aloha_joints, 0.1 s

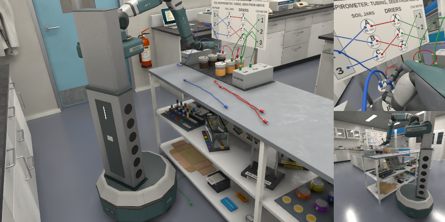R joints 23 65 97 -53 68, 711 -232 955, 85 25 -47, 33 -94 9, 1, tips 17 35 105, 18 57 108, 6 45 63. Torso joints 762. Base. Camera -1040 -1136 1437, 71 55 -44, 58 -81 -8
[0.395, 1.133, 1.695, -0.931, 1.188, 0.01, 0.017, 0.035, 0.105, 0.018, 0.057, 0.108, 0.006, 0.045, 0.063, 0.762, 0.000, 0.000, 0.000]

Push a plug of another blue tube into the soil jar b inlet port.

[0.374, 1.179, 1.626, -0.920, 1.259, 0.00, 0.019, 0.050, 0.098, 0.022, 0.042, 0.098, 0.006, 0.045, 0.063, 0.762, 0.000, 0.000, 0.000]
